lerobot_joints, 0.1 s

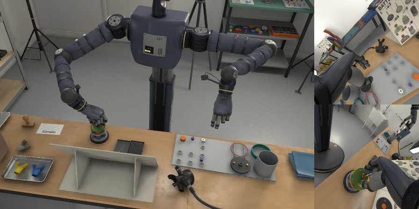R joints 58 47 -67 88 105 -78 -77, 487 -189 102, 0 0 -100, -33 95 0, 22, tips 15 27 124, 24 65 125, 6 64 125, -10 40 66, -22 39 60. L joints 88 94 -88 128 66 -60 41, 440 379 234, 0 0 -100, -100 0 0, 31, tips 15 -24 125, 24 -70 126, 6 -70 125, -10 -40 66, -21 -39 59. Torso joints 830. Base. Camera 1375 335 1112, -73 -18 -66, -26 96 3
{"right_j1.pos": 58.4, "right_j2.pos": 47.2, "right_j3.pos": -66.8, "right_j4.pos": 88.3, "right_j5.pos": 105.0, "right_j6.pos": -77.9, "right_j7.pos": -76.5, "right_grip.pos": 23, "right_thumb_x.pos": 15.1, "right_thumb_y.pos": 27.5, "right_thumb_z.pos": 124.1, "right_index_x.pos": 23.9, "right_index_y.pos": 65.1, "right_index_z.pos": 125.3, "right_middle_x.pos": 6.5, "right_middle_y.pos": 64.4, "right_middle_z.pos": 124.7, "right_ring_x.pos": -9.7, "right_ring_y.pos": 40.3, "right_ring_z.pos": 66.1, "right_little_x.pos": -21.6, "right_little_y.pos": 39.0, "right_little_z.pos": 59.6, "left_j1.pos": 87.7, "left_j2.pos": 93.5, "left_j3.pos": -88.1, "left_j4.pos": 128.5, "left_j5.pos": 66.4, "left_j6.pos": -60.0, "left_j7.pos": 41.2, "left_grip.pos": 32, "left_thumb_x.pos": 15.4, "left_thumb_y.pos": -24.1, "left_thumb_z.pos": 124.7, "left_index_x.pos": 24.0, "left_index_y.pos": -69.8, "left_index_z.pos": 125.7, "left_middle_x.pos": 6.3, "left_middle_y.pos": -70.0, "left_middle_z.pos": 125.2, "left_ring_x.pos": -10.2, "left_ring_y.pos": -40.0, "left_ring_z.pos": 66.1, "left_little_x.pos": -21.1, "left_little_y.pos": -38.7, "left_little_z.pos": 59.3, "t1.pos": 830.0, "forward.pos": 0.0, "left.pos": 0.0, "turn_left.pos": 0.0}

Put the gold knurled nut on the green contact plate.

{"right_j1.pos": 59.0, "right_j2.pos": 46.6, "right_j3.pos": -67.1, "right_j4.pos": 87.4, "right_j5.pos": 105.5, "right_j6.pos": -79.7, "right_j7.pos": -79.3, "right_grip.pos": 16, "right_thumb_x.pos": 15.1, "right_thumb_y.pos": 31.5, "right_thumb_z.pos": 124.1, "right_index_x.pos": 23.9, "right_index_y.pos": 60.1, "right_index_z.pos": 125.3, "right_middle_x.pos": 6.5, "right_middle_y.pos": 60.4, "right_middle_z.pos": 124.8, "right_ring_x.pos": -9.7, "right_ring_y.pos": 40.5, "right_ring_z.pos": 66.2, "right_little_x.pos": -21.2, "right_little_y.pos": 38.9, "right_little_z.pos": 59.3, "left_j1.pos": 87.7, "left_j2.pos": 93.6, "left_j3.pos": -88.0, "left_j4.pos": 128.8, "left_j5.pos": 66.4, "left_j6.pos": -60.2, "left_j7.pos": 41.3, "left_grip.pos": 32, "left_thumb_x.pos": 15.4, "left_thumb_y.pos": -24.1, "left_thumb_z.pos": 124.7, "left_index_x.pos": 23.9, "left_index_y.pos": -69.9, "left_index_z.pos": 125.6, "left_middle_x.pos": 6.2, "left_middle_y.pos": -70.0, "left_middle_z.pos": 125.2, "left_ring_x.pos": -9.8, "left_ring_y.pos": -40.7, "left_ring_z.pos": 66.5, "left_little_x.pos": -20.8, "left_little_y.pos": -38.7, "left_little_z.pos": 59.3, "t1.pos": 830.1, "forward.pos": 0.0, "left.pos": 0.0, "turn_left.pos": 0.0}
